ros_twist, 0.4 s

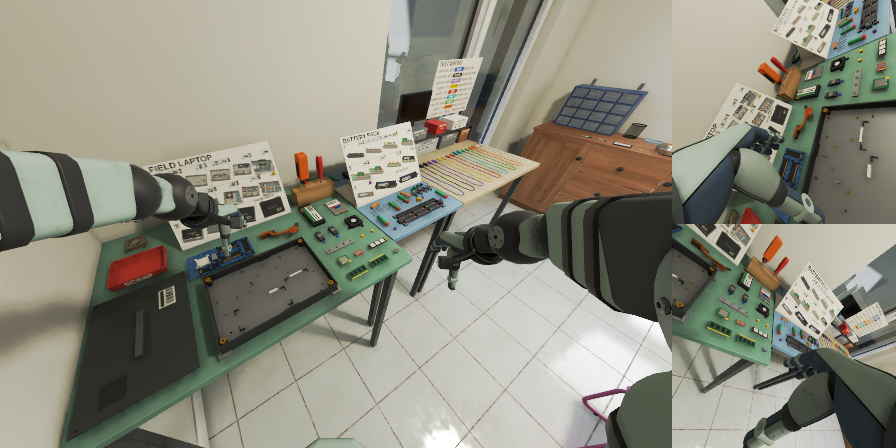R 445 -232 215, 0 0 -100, 100 0 0, 81, tips 13 -10 103, 18 89 104, 3 89 105, -11 90 102. L 513 229 235, 0 0 -100, -100 0 0, 81, tips 13 10 103, 18 -89 104, 3 -89 105, -11 -90 102. Base. Head -1 40. Camera 139 0 595, 76 -1 -65, -1 -100 0

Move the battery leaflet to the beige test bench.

right_twist: {linear: {x: 0.000, y: 0.000, z: 0.077}, angular: {x: 0.00, y: 0.00, z: 0.00}}
right_gripper: {position: 0.081}
right_thumb: {thumb_x: 0.000, thumb_y: 0.000, thumb_z: 0.000}
right_index: {index_x: 0.000, index_y: 0.000, index_z: 0.000}
right_middle: {middle_x: 0.000, middle_y: 0.000, middle_z: 0.000}
right_ring: {ring_x: 0.000, ring_y: 0.000, ring_z: 0.000}
left_twist: {linear: {x: 0.000, y: 0.000, z: 0.073}, angular: {x: 0.00, y: 0.00, z: 0.00}}
left_gripper: {position: 0.081}
left_thumb: {thumb_x: 0.000, thumb_y: 0.000, thumb_z: 0.000}
left_index: {index_x: 0.000, index_y: 0.000, index_z: 0.000}
left_middle: {middle_x: 0.000, middle_y: 0.000, middle_z: 0.000}
left_ring: {ring_x: 0.000, ring_y: 0.000, ring_z: 0.000}
cmd_vel: {linear: {x: 0.000, y: 0.000}, angular: {z: 0.000}}
head: {pan: 0.00, tilt: 0.00}
